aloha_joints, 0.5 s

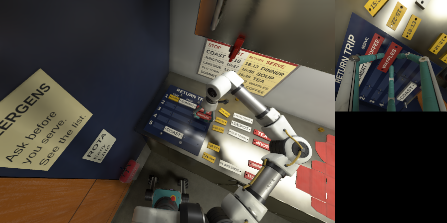R joints 117 44 -91 90 -79 100 67, 582 -174 57, -1 -1 -100, -94 34 0, 40, tips 0 -29 199, 21 13 199, -21 13 198. Torso joints 202. Base. Camera 216 1 820, 45 5 -89, 10 -99 0
[2.034, 0.771, -1.585, 1.578, -1.384, 1.751, 1.168, 0.23, 0.000, -0.029, 0.199, 0.021, 0.013, 0.199, -0.021, 0.013, 0.198, 0.202, 0.000, 0.000, 0.000]

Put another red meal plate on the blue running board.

[2.009, 0.765, -1.589, 1.584, -1.402, 1.719, 1.176, 0.14, 0.000, -0.020, 0.197, 0.017, 0.006, 0.197, -0.020, 0.007, 0.197, 0.202, 0.000, 0.000, 0.001]
